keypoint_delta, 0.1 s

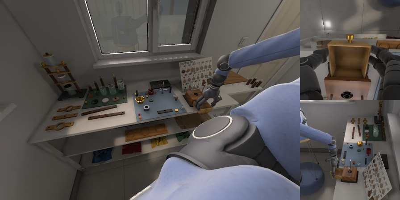R 436 570 565, 1 100 0, -99 1 -17, 101, tips 0 -65 177, 15 59 178, -15 59 178. Base. Camera 629, 0 66 75, 100 0 0

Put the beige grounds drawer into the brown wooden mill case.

R499500503485500498515500503t500521500i500484500m500484500 B500500500
